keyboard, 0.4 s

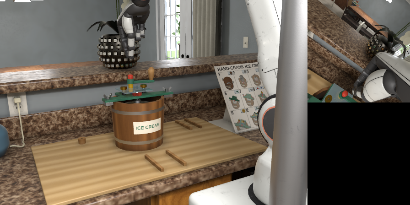R -94 85 1145, 2 100 1, -43 0 90, 0, tips 21 57 177, 23 75 179, 9 62 104, -14 57 92, -30 56 83. Base. Camera 430, -1 24 97, 100 3 0

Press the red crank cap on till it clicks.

> d10 r5 s21 z18 thumb -1 -24 0 index -2 22 0 ring 0 0 1
